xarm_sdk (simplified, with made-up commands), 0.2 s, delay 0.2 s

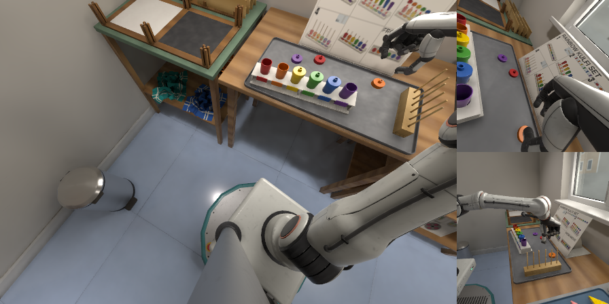R 748 65 109, 2 -3 -100, 53 85 -1, 33, tips 22 29 161, 22 105 163, 9 62 105, -14 57 93, -30 56 85. Base. Camera -14 192 550, 28 23 -93, 63 -78 0
arm.set_servo_cartesian([747.9, 65.1, 109.5, -179.2, 2.2, 147.8])
arm.set_gripper_position(208)
arm.move_thumb(22.0, 28.6, 161.2)
arm.move_index(22.0, 104.7, 162.7)
arm.move_middle(9.1, 61.8, 105.4)
arm.move_ring(-13.9, 57.2, 93.5)
arm.move_little(-30.5, 55.8, 84.7)
base.move(0.0, 0.0, 0.0)

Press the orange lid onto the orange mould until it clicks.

arm.set_servo_cartesian([778.8, 37.1, 48.7, -179.8, 0.7, 155.4])
arm.set_gripper_position(211)
arm.move_thumb(22.1, 28.6, 161.2)
arm.move_index(22.1, 104.6, 162.8)
arm.move_middle(9.1, 61.8, 105.5)
arm.move_ring(-13.9, 57.2, 92.7)
arm.move_little(-30.4, 55.8, 84.9)
base.move(-0.1, 0.1, 0.0)
